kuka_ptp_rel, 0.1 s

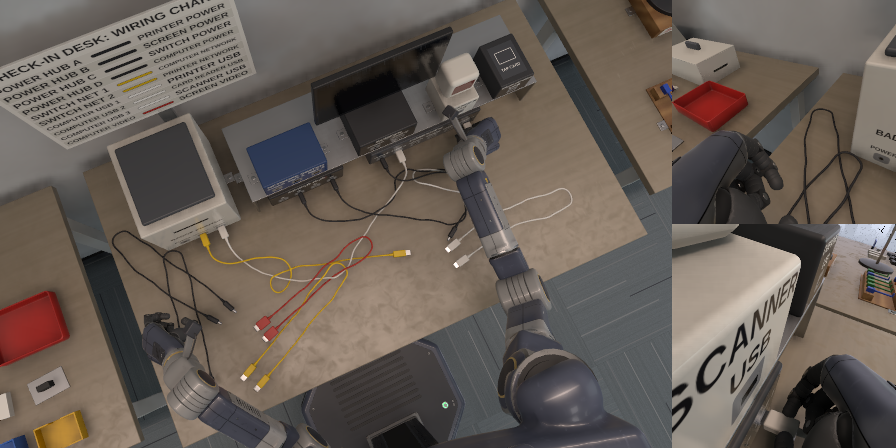R joints 45 38 -47 67 -12 -72 97, 594 -464 778, 40 -1 -91, 5 -100 3, 4, tips 15 35 106, 18 61 108, 7 45 63, -10 43 56, -22 42 51. L joints 2 6 23 120 2 -81 36, 456 330 874, 38 -29 -88, -61 -79 0, 13, tips 17 -27 107, 17 -67 108, 7 -43 74, -10 -40 66, -22 -39 59. Torso joints 538. Base. Camera 302 36 1996, 17 -8 -98, -42 -91 0

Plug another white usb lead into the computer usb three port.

R: PTP_REL {A1 -0.10, A2 0.10, A3 0.03, A4 -0.18, A5 0.03, A6 0.05, A7 0.04}
R: GRIP(0.0)
L: GRIP(13.5)
